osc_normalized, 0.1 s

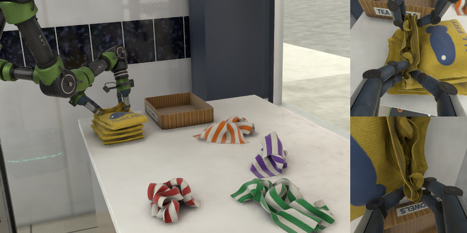R 464 112 102, 7 32 -95, -10 95 31, 0, tips 0 -2 144, 12 17 145, -12 11 148. L 347 101 101, 70 10 -71, 10 -99 -5, 1, tips 0 8 143, 12 -9 146, -12 -12 146. Base. Camera 132 -1733 644, 27 91 -30, 95 -30 -5

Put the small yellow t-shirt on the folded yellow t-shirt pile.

[-0.001, -0.002, 0.003, 0.009, 0.002, -0.015, 1.00, 0.000, 0.000, 0.000, 0.000, 0.000, 0.000, 0.000, 0.000, 0.000, -0.001, 0.021, 0.000, 0.011, 0.002, -0.045, 1.00, 0.000, 0.000, 0.000, 0.000, 0.000, 0.000, 0.000, 0.000, 0.000, 0.000, 0.000, 0.000]
